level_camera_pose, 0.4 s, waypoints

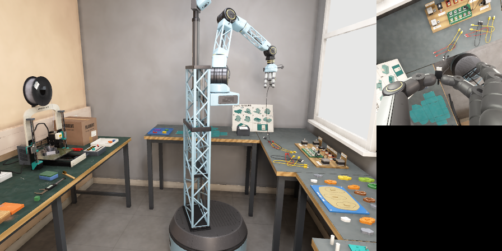R 705 132 2185, 11 99 -6, -51 0 -86, 9, tips 0 -18 159, 30 94 176, 0 14 161, -30 107 171. Base. Camera 635, 0 21 98, 100 0 0
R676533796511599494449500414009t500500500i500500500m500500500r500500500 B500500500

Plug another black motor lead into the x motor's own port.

R676533796511599494449500414000t500511493m500481488
